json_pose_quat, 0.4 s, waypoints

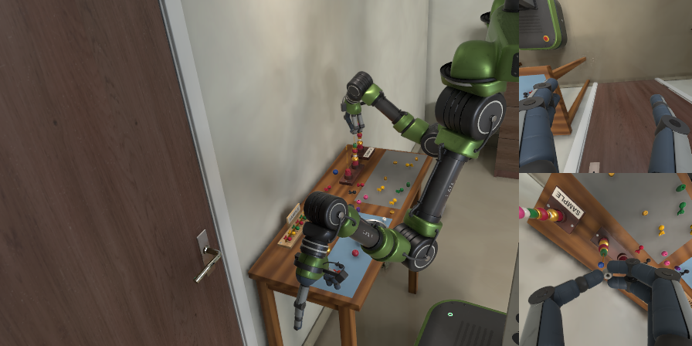R 600 -258 989, 0 1 -100, -77 64 1, 4, tips 0 -11 129, 12 10 130, -12 9 131. L 303 660 1036, 0 0 -100, 13 99 0, 126, tips 0 75 145, 12 -74 147, -12 -74 147. Base. Camera -116 1336 1880, 52 -68 -51, -83 -53 -15
{"right": {"position": [0.600, -0.258, 0.989], "rotation": [0.000, 0.424, -0.905, -0.003], "gripper": 0.004, "thumb": [0.000, -0.011, 0.129], "index": [0.012, 0.010, 0.130], "middle": [-0.012, 0.009, 0.131]}, "left": {"position": [0.303, 0.660, 1.036], "rotation": [0.002, 0.063, 0.998, -0.001], "gripper": 0.126, "thumb": [0.000, 0.075, 0.145], "index": [0.012, -0.074, 0.147], "middle": [-0.012, -0.074, 0.147]}, "base": [0.000, 0.000, 0.000]}

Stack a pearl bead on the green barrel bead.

{"right": {"position": [0.600, -0.263, 0.979], "rotation": [0.002, 0.424, -0.906, -0.003], "gripper": 0.001, "thumb": [0.000, -0.010, 0.129], "index": [0.012, 0.009, 0.130], "middle": [-0.012, 0.008, 0.130]}, "left": {"rotation": [0.002, 0.063, 0.998, 0.000]}}
